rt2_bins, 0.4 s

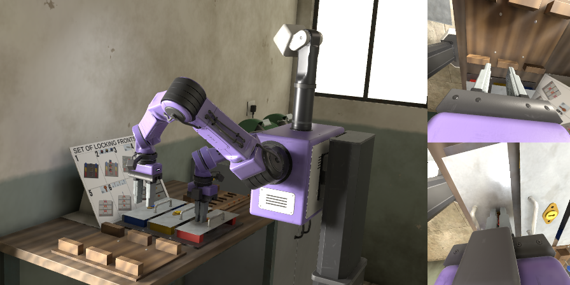R 387 -12 48, 0 0 -100, 100 -3 0, 8. L 450 240 158, 0 0 -100, 100 -5 0, 36. Base. Camera -501 1572 667, 47 -86 -19, -87 -48 6

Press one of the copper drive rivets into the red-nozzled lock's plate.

0 128 127 130 128 128 128 194 128 128 128 128 128 128 158 128 128 128
